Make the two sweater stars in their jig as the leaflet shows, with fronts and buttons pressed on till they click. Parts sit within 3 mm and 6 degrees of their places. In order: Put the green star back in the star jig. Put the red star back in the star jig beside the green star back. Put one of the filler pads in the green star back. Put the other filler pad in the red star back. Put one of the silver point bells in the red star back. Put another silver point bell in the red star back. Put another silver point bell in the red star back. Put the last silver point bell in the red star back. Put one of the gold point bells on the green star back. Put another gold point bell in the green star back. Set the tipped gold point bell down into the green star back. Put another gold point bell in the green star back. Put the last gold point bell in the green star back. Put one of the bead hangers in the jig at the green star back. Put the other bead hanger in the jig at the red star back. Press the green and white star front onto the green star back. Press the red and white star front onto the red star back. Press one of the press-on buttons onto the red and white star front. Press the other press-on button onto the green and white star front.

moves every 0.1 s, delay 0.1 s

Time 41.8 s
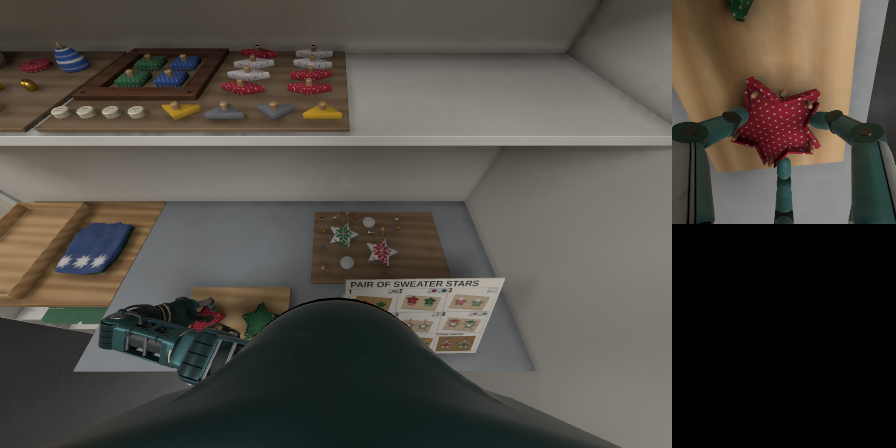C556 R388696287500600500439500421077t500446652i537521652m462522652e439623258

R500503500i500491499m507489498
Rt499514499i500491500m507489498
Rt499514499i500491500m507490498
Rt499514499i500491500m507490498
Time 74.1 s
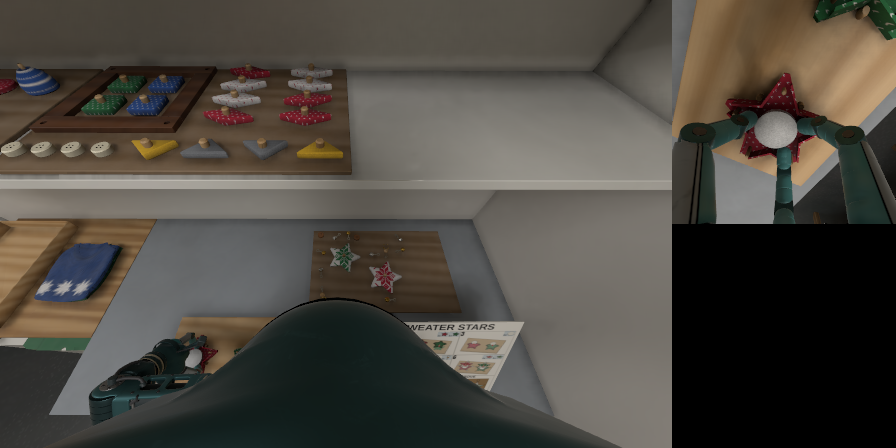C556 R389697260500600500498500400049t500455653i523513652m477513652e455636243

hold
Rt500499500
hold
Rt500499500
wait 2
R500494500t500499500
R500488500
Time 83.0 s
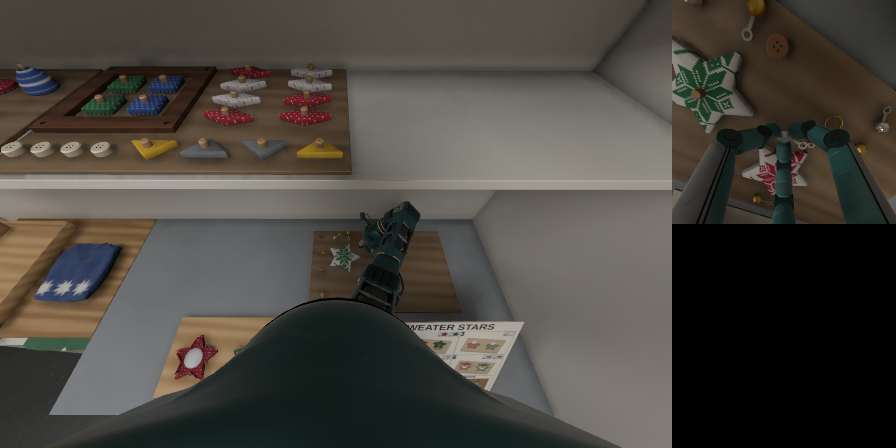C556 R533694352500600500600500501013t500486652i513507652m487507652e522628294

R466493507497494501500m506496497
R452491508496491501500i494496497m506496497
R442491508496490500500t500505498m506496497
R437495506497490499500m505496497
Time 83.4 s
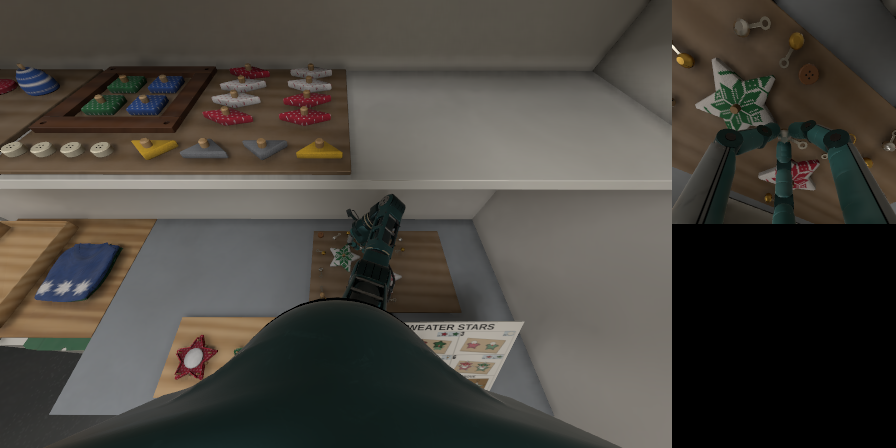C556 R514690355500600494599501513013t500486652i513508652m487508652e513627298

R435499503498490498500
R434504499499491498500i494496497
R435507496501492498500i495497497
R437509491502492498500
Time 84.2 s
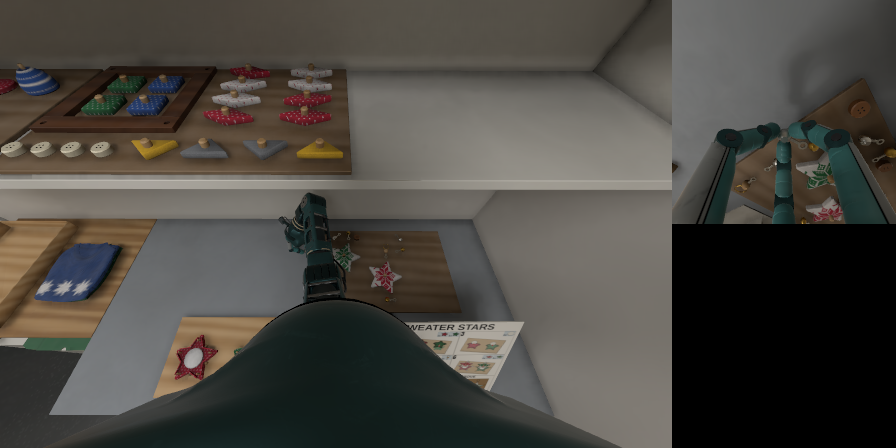C556 R462695350508600495593494537013t500486652i513508652m487508652e486630294

R442500472499492501500
R444499469499492501500
R446499466499492501500
R447500463499492502500
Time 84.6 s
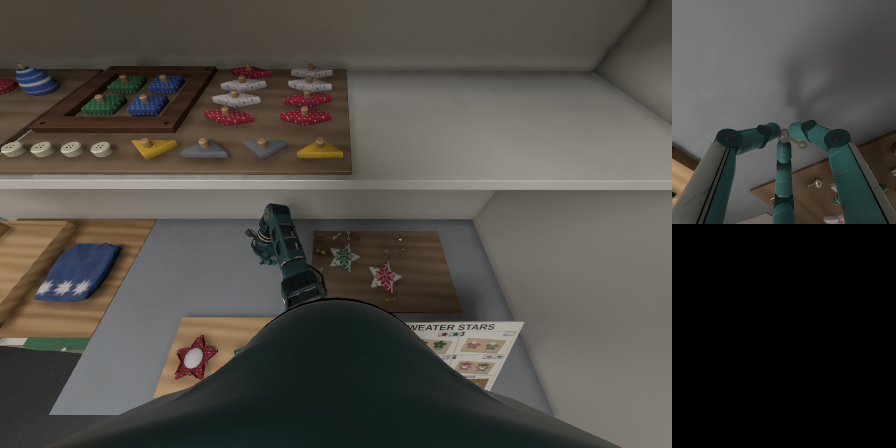C556 R434695336509599496587494549013t500486652i513508652m487508652e475631289

R449501460500493502500
R452501457500493501500
R454500454500492501500
R456498452501491501500
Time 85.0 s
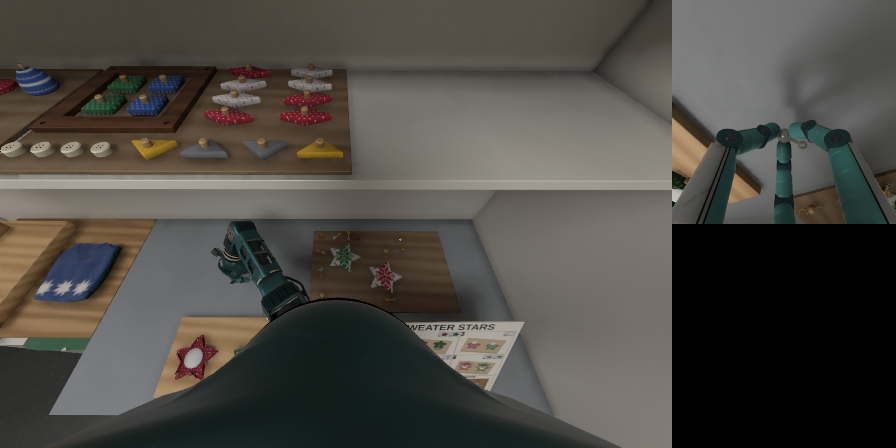C556 R413695318508600497581495558013t500486652i513508652m487508652e466632281

R459496450501491501500
R462493448500492501500m504496498
R465489447499492502500
R468487446499492502500
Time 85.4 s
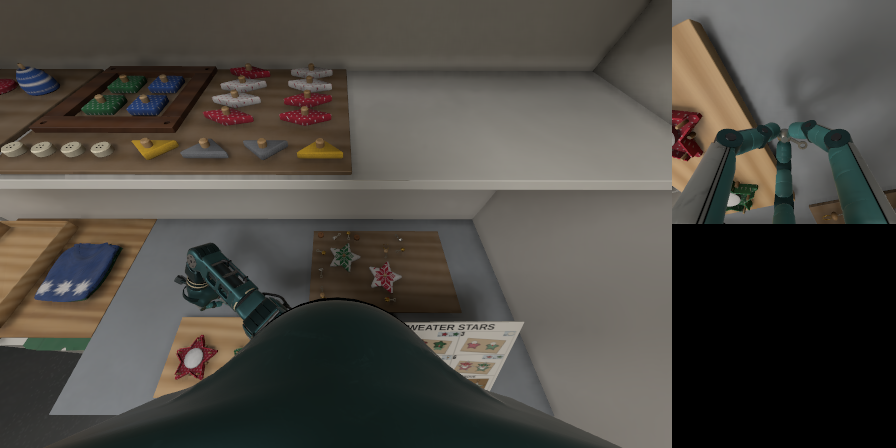C556 R396692296508600499573495568013t500486652i513508652m487508652e459633271

R471487444498493502500
R473491442498494502500
R476495441499494503500
R479501441500493503500
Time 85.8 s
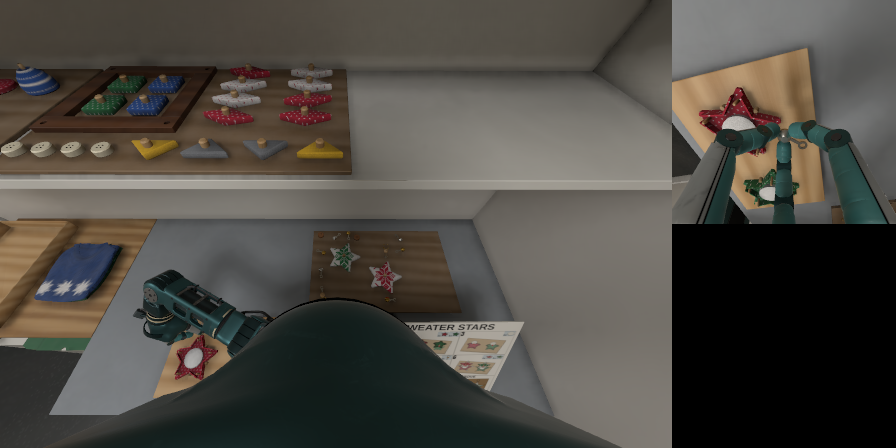C556 R384688271505600498566498575013t500486652i513508652m487508652e454633261

R483507443500494503500
R488510450501495503500
R492511459501496503500
R496509475500497502500
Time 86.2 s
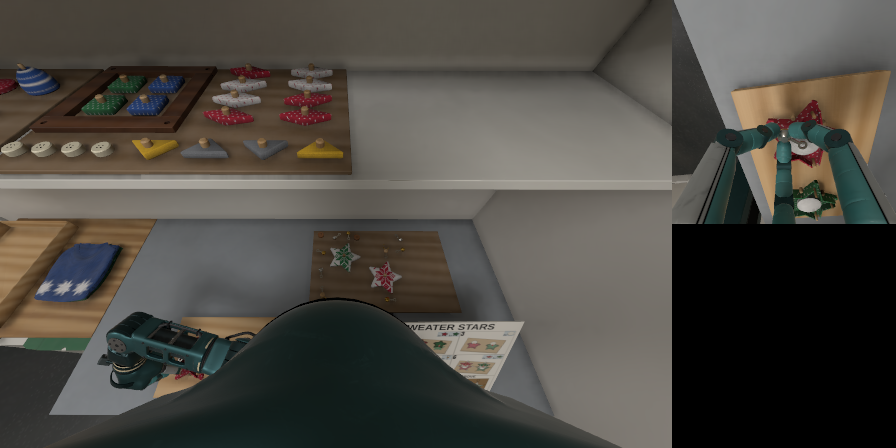C556 R378692250501600500560499580013t500486652i513508652m487508652e453634252

R499507490
R499504499
R500502501
hold
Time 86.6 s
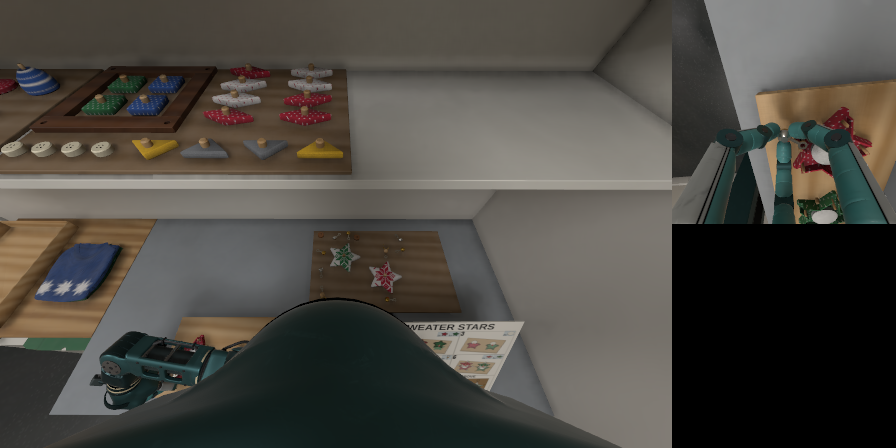C556 R378694247501600500559500581013t500486652i513508652m487508652e453634251

hold
R500500500
hold
hold
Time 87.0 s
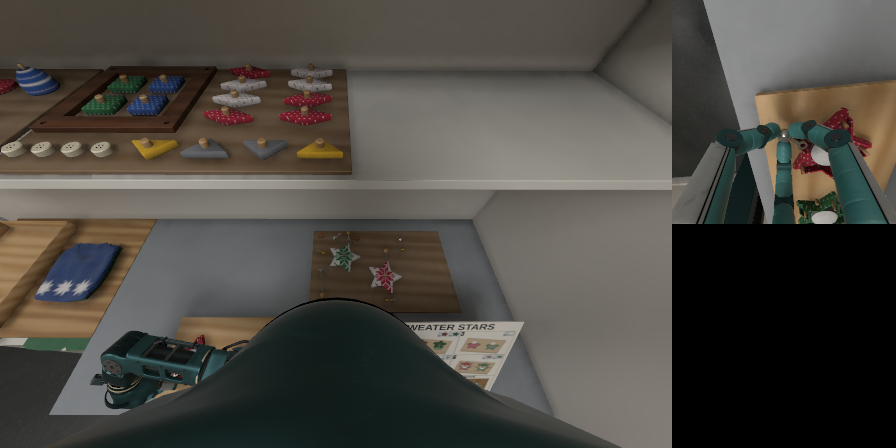C556 R378694247501600500559500581013t500486652i513508652m487508652e453634251

hold
R500501500
R499503500501500501500i495496498m505496498
R499506500i495496498m505496498
R500509500i495496498m505496498
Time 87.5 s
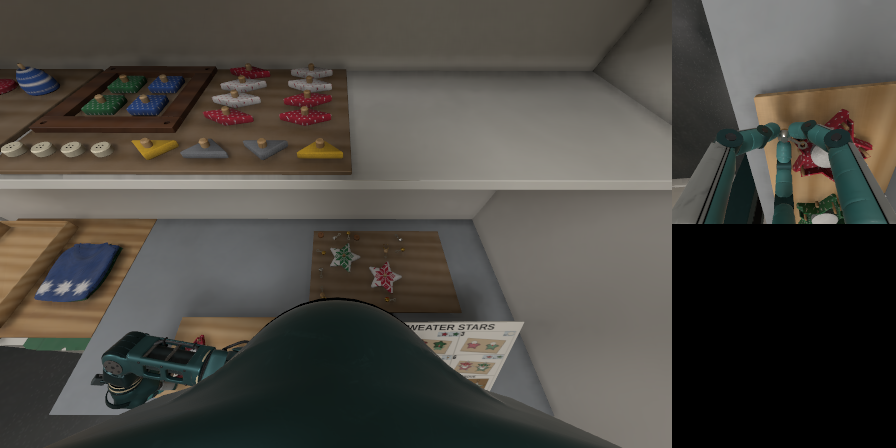C556 R377696247500600501559500581013t500486652i513508652m487508652e453634251

R500508500i495496497m505496497
R500507500
R500505500
R501503500
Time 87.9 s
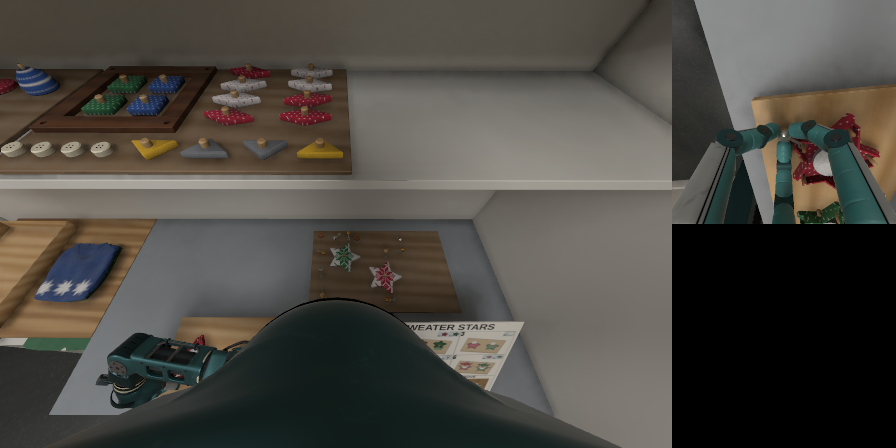C556 R377699247500600501559500581013t500486652i513508652m487508652e453634251

R500501500m505496498
Rm505496498
Rm505496498
Ri495496498m505496497
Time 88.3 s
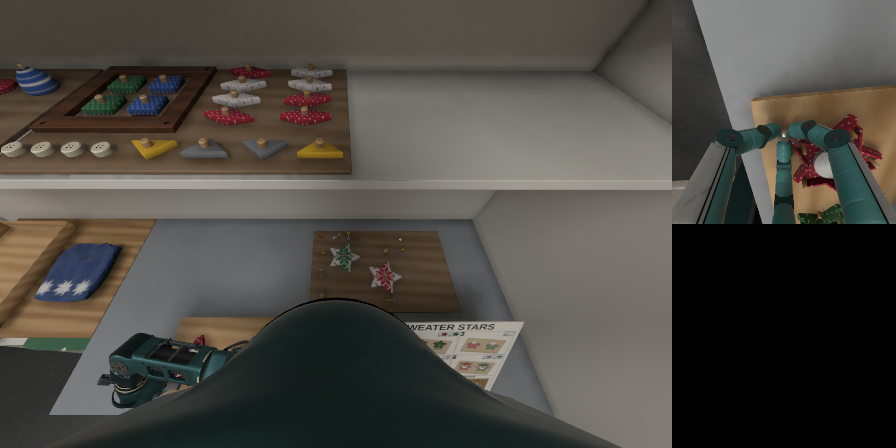C556 R377699247500600501559500581013t500486652i513508652m487508652e453634251

Rt500504498i496497498m504497497
Rt500501499i499499499m501499499
Rt500499500i501500500m499500500
Rt500499500m499501500
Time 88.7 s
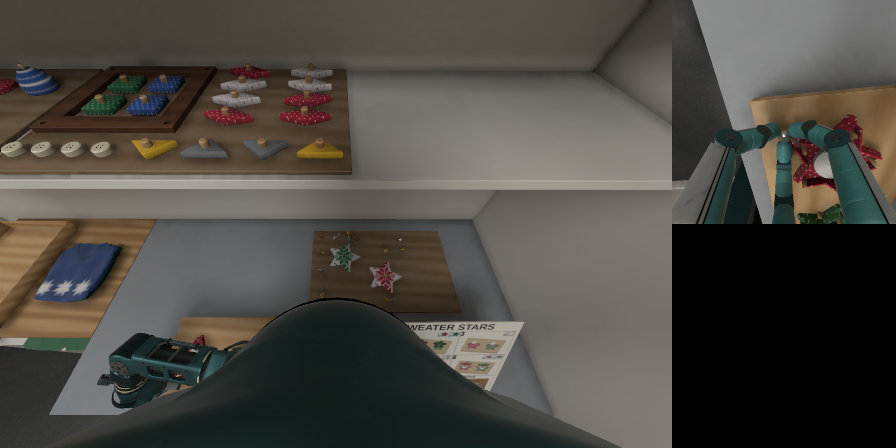C556 R377699247500600501559500581015t500485652i514508652m486508652e453634251

Rt500498500i502501500m498501500
Rt500498500i502501500m498501500
Rt500496500i503502500m497502500
hold
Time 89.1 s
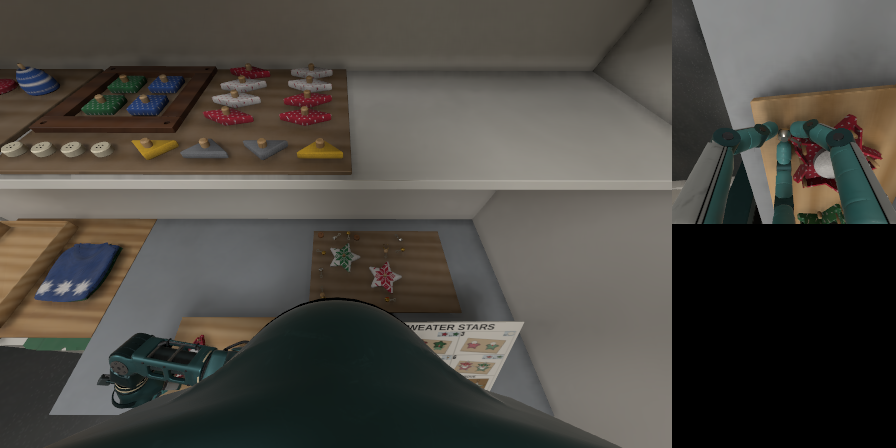C556 R377699247500600501559500581020t500482652i516509652m484509652e453634251

hold
Rt500499500
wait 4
R500497500
R500491500e500491500
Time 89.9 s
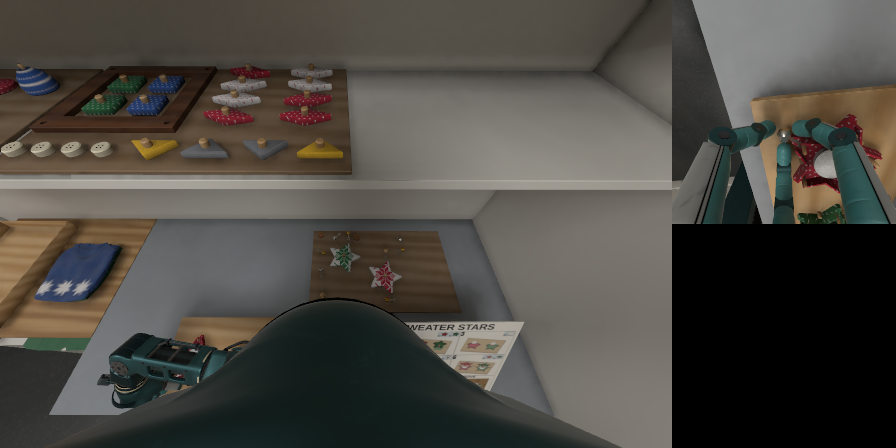C556 R377698247500600501559500581024t500480652i518510653m482510652e453634251

R500483500e500482500
R500477500e500478500
R501477500e500479500
R501482500e500479500
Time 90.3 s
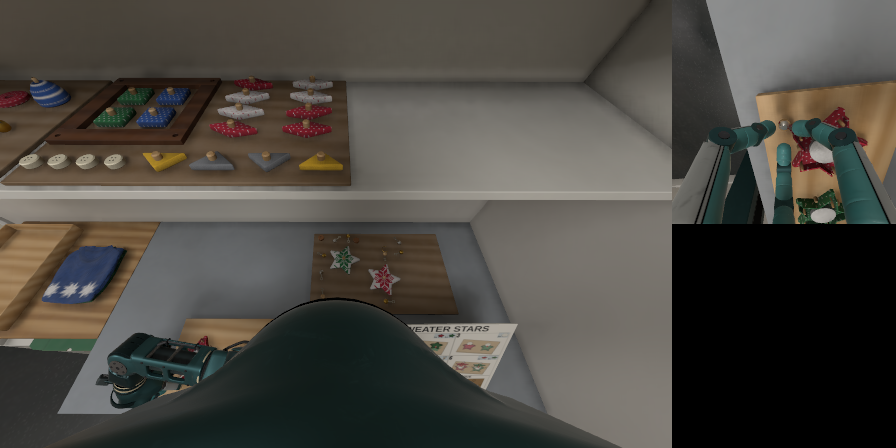C556 R377698247500600501559500581024t500480652i518510653m482510652e453635251

R500491500e499486500
hold
R500500500
hold
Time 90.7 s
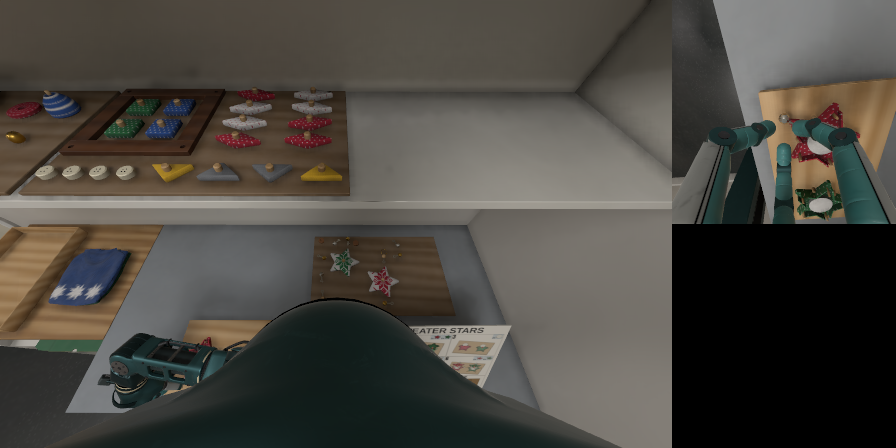C556 R377699247500600500559500581024t500480652i518510653m482510652e453634251

hold
R505501510500503500500
R510503522500506500500
R517504540500511500500
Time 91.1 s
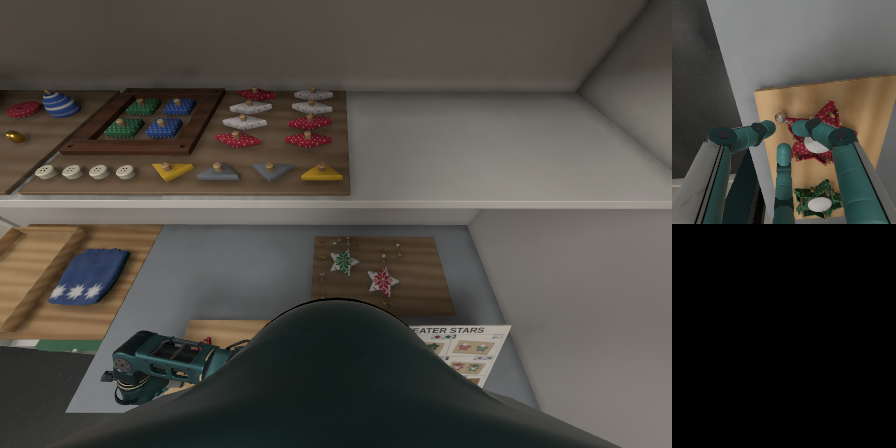C556 R380700254500600501564500577024t500480652i518510653m482510652e455635253

R522503554500516500500
R526502562500520500500
R527501564500523500500
R528501563500524500500
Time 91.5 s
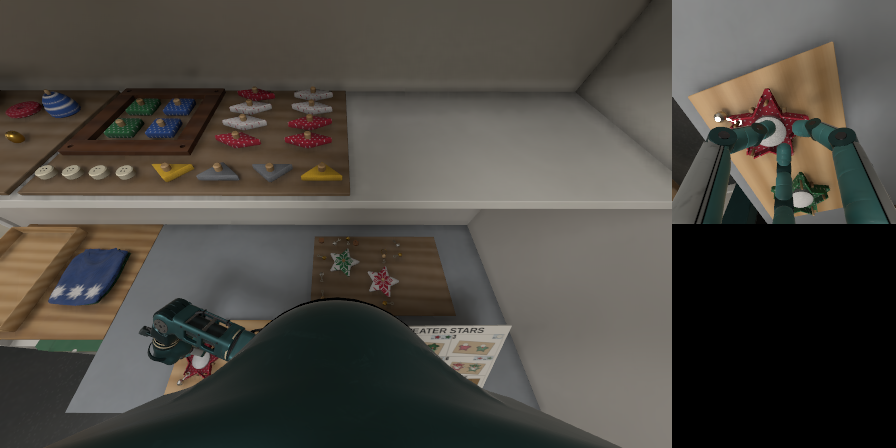C556 R390701276499600500582501558024t500480652i518510653m482510652e464639259

R528500563500525500500
R529500563501526499500
R531500561501527499500
R534500559501528499500
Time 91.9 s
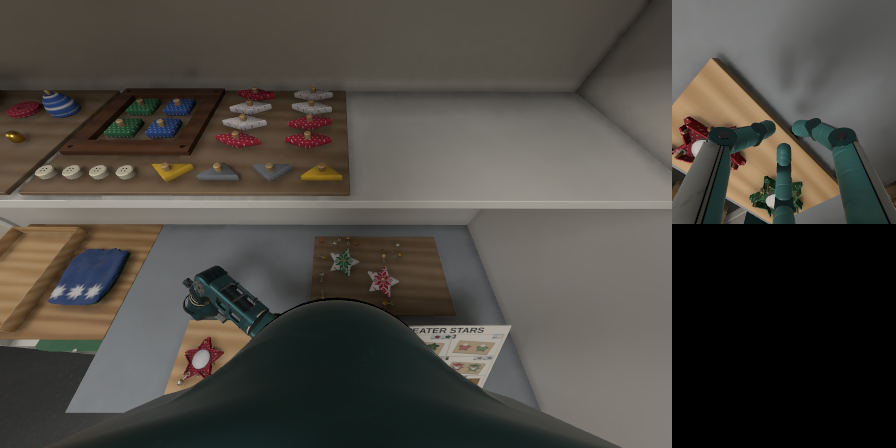C556 R403701303500600500597500523024t500480652i518510653m482510652e471640266

R538500557501529500500
R541500555501529500500
R545500552500529500500
R548500549500529499500
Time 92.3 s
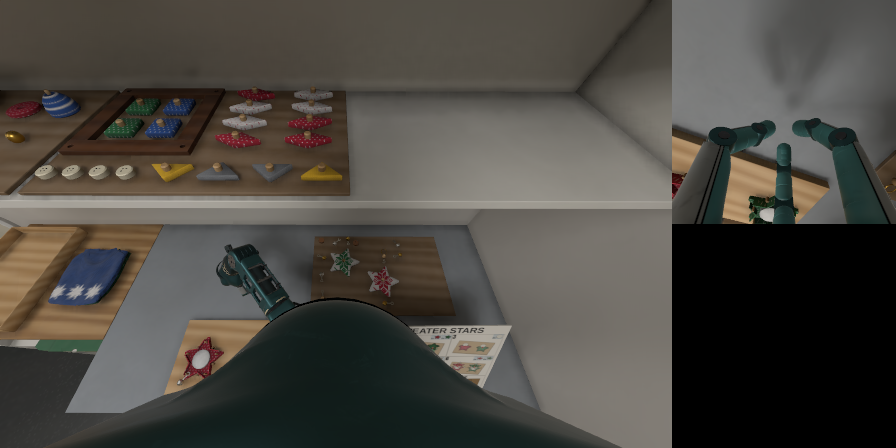C556 R420701327499600499598501480024t500480652i518510653m482510652e478641271

R551500546501529499500
R553499543501528499500
R556499539501528499500
R559500536501527499500
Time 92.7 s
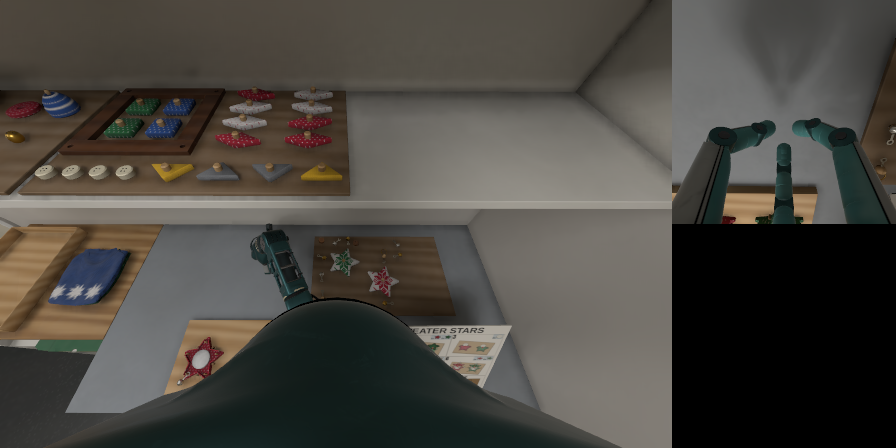C556 R444701345500600499581500441024t500480652i518510653m482510652e485641275

R560501533501527499500
R561500531500526499500
R562501531500525499500
R561502530501522499500
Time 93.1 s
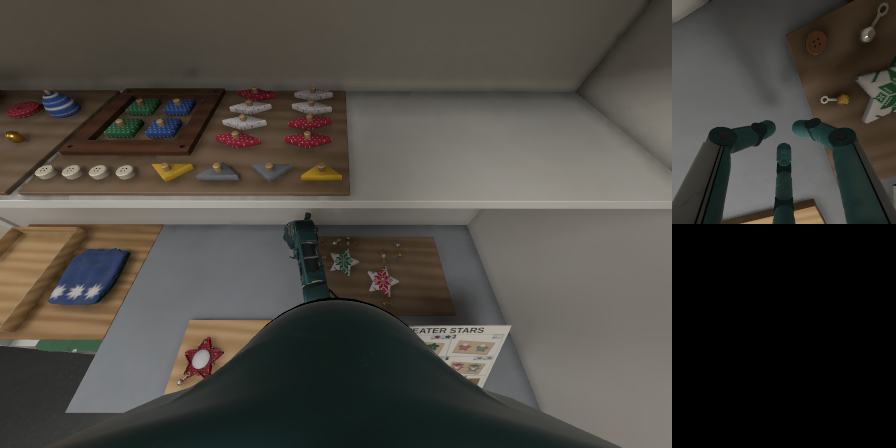C556 R473701361500600499548500412024t500480652i518510653m482510652e492640280

R558504529501520499500
R550506525500517499500
R541507520500514500500
R529508514501509499500
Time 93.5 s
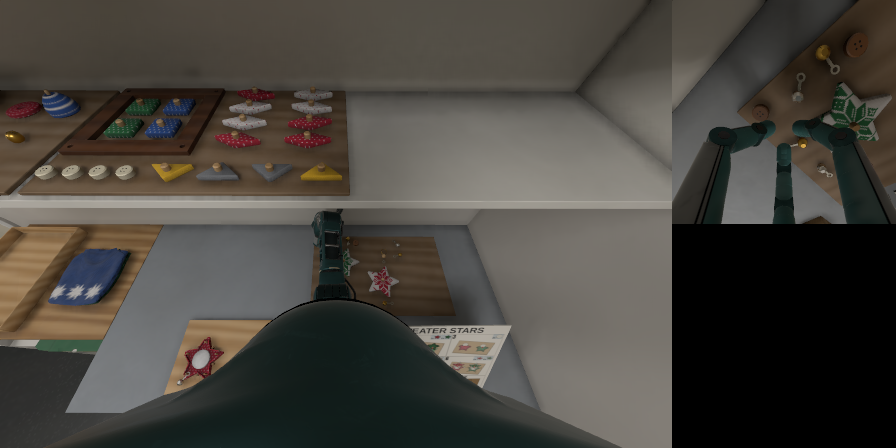C556 R492704369499600499528499404024t500480652i518510653m482510652e498636288

R518509509501506499500
R508506504
R503503502
hold
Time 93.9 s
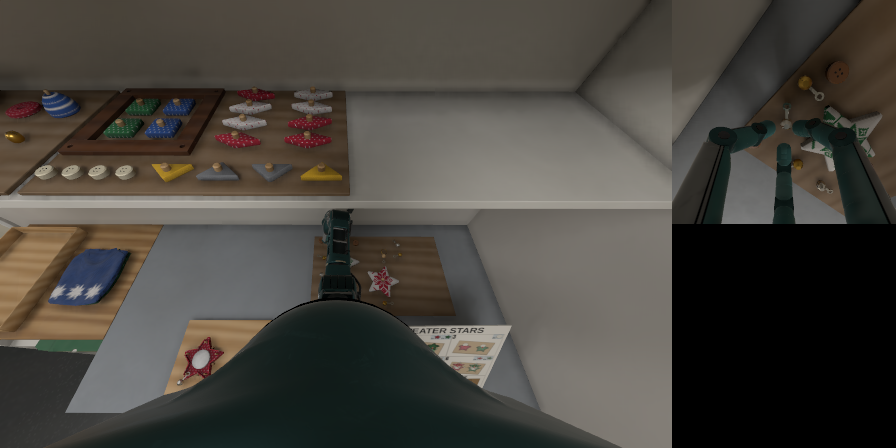C556 R497706372500600500523500403024t500480652i518510653m482510652e499634291

hold
hold
R501507498500501500500
R502513498
R502514498
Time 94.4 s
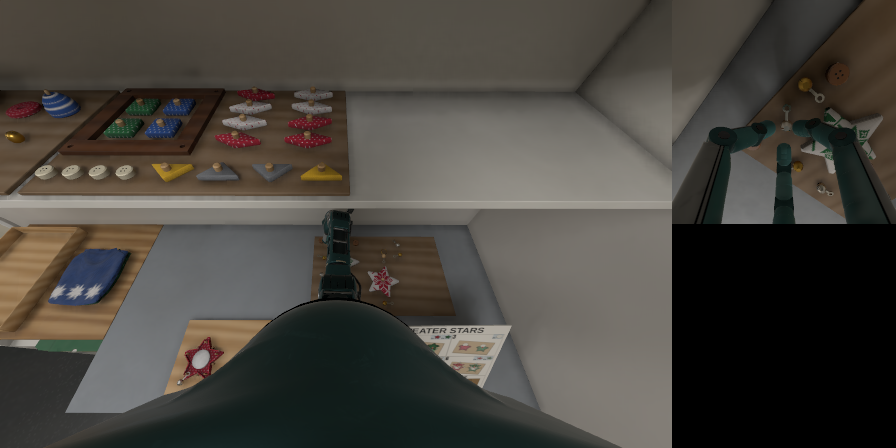C556 R498709372500600500522500402024t500480652i518510653m482510652e500634291

R501511499
R501508500
R500505501
hold
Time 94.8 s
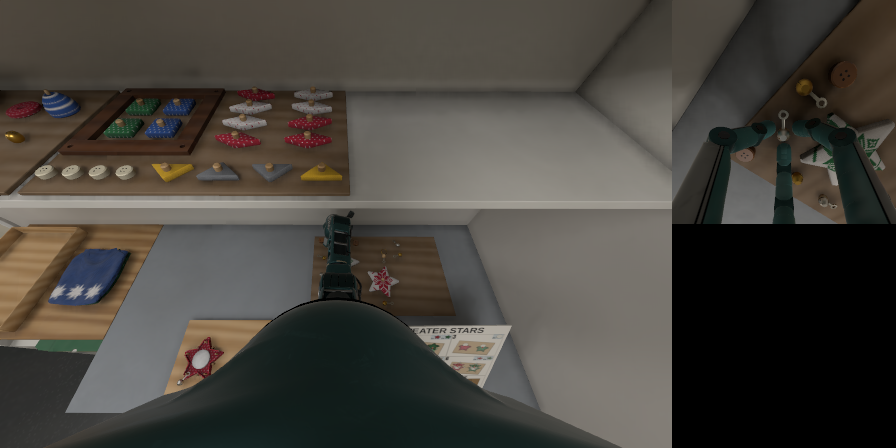C556 R498713371500600500522500402024t500480652i518510653m482510652e500633292

hold
R500500500
hold
Rt500503500i497499500m502499500
Rt500505500i496497500m504498500
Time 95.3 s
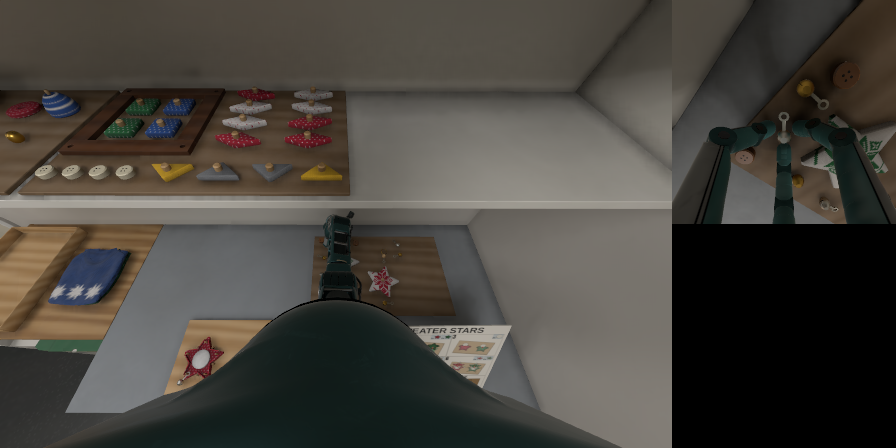C556 R498713372500600500522500402022t500481652i517510653m483510652e500633292

Rt500505500
Rt500505500i495497500m504498500
Rt500505500i495497500m504498500
Rt500501499i498499499m501499499
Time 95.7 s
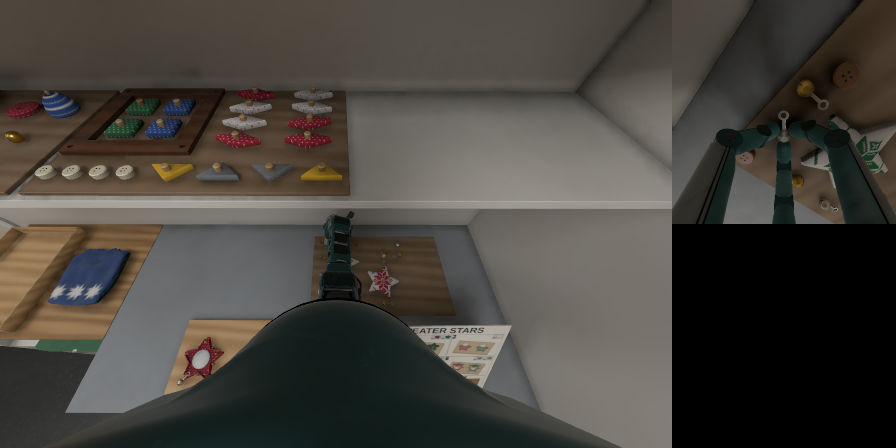C556 R498713372500600500522500402014t500485653i513508653m486508653e500633292

Rt500504498i494497497m506497497
Rt500507496i490495494m510494494
R500500500t500509496i489494494m511494494
R500496500t500508496i489494494
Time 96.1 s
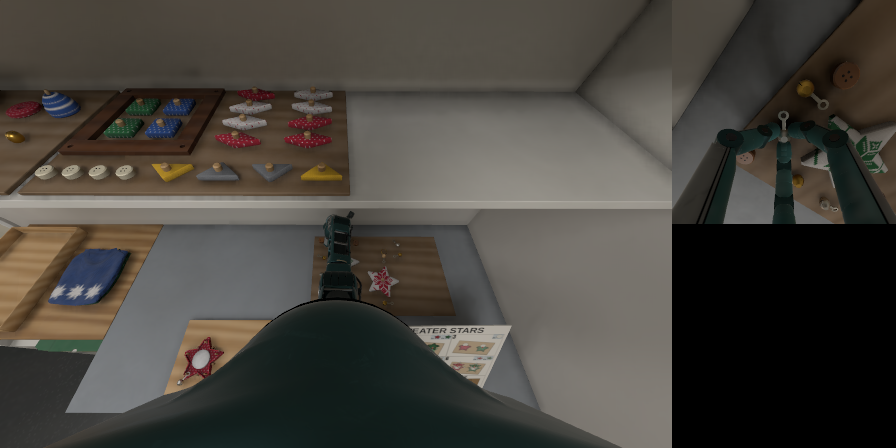C556 R498713371500600500522500402012t500486652i512507652m487508652e500633292

R500492500
R500488500
R500486499
R500487500
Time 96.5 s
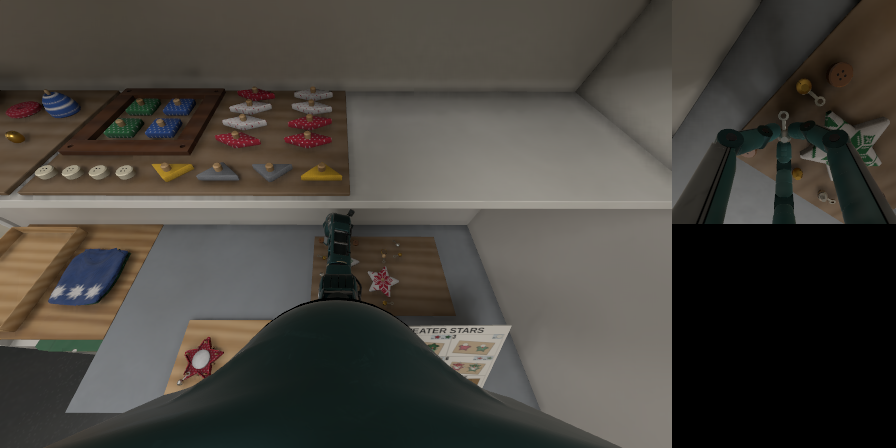C556 R498708372500600500522500402012t500486652i512507652m487508652e500634290

R500491500
R500495500
hold
hold
